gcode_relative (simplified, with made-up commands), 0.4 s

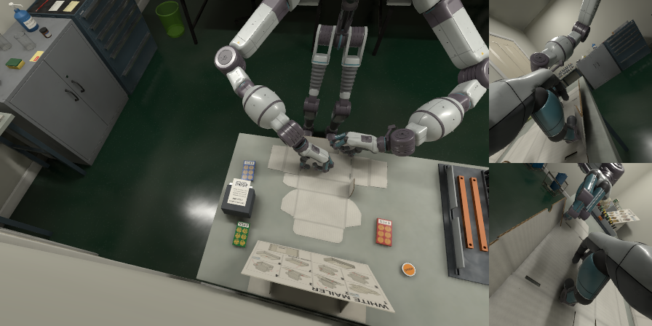R 731 -39 4, 24 3 -97, -1 100 2, 26, tips 25 26 133, 25 91 135, 9 54 93. L 637 45 47, 9 -53 -85, 1 85 -53, 26, tips 25 -26 134, 25 -90 135, 8 -54 93. Base. Camera 1284 -102 1094, -43 -21 -88, -24 96 -12

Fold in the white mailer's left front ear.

T1 G91 G1 X-0.1 Y-0.5 Z12.9 A0.0 B0.0 C0.0 S29.6
T2 G91 G1 X21.5 Y41.0 Z9.4 A0.0 B0.0 C0.0 S25.4
T2 M100 (thumb) -0.4 -0.6 -1.0
